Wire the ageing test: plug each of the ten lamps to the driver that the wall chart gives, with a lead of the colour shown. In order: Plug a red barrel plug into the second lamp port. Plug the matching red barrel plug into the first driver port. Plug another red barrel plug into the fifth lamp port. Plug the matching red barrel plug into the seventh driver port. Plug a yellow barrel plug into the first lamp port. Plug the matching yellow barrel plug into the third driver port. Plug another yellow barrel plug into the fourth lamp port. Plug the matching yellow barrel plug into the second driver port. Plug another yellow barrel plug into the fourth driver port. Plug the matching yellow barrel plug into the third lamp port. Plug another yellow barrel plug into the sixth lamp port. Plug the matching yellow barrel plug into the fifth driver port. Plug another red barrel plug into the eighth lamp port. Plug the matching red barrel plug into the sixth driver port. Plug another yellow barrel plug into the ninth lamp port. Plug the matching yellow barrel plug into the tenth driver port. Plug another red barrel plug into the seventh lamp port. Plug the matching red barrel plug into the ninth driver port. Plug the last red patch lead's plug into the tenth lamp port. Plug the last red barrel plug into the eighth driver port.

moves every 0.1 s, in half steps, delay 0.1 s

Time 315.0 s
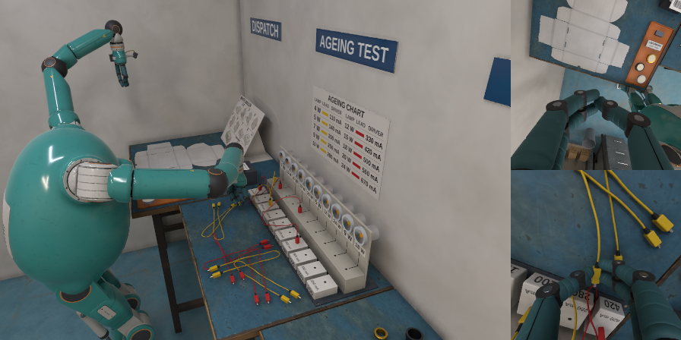C527 R477701564504600503426501567006t500489645i512512646m488512646e464636489 L347593659500600500554500416000t500506645i512497646m488497646e294567617

R487444484515500495500
R477422476521500494500
R469412467525498493500
R461408459527498493500e517464409
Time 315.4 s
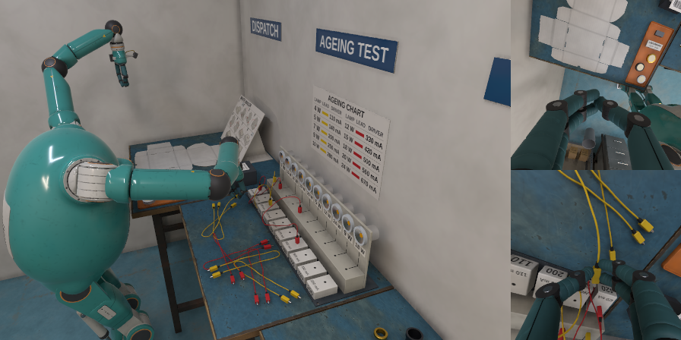C527 R475689562507599514426496567006t500489645i512512646m488512646e467632479 L347593659500600500554500416000t500506645i512497646m488497646e294567617

R458410453529498492500
R456408454529498494500
R458406455529498494500
R461406457529500492500
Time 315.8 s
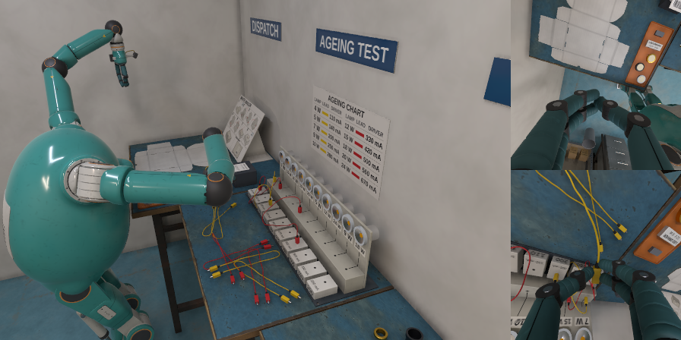C527 R466669553512593535425486564006t500489645i512512646m488512646e469625459 L347593659500600500554500416000t500506645i512497646m488497646e294568617

R466404462529500492500
R471402467529498494500
R476398470529498494500
R481396475529498492500
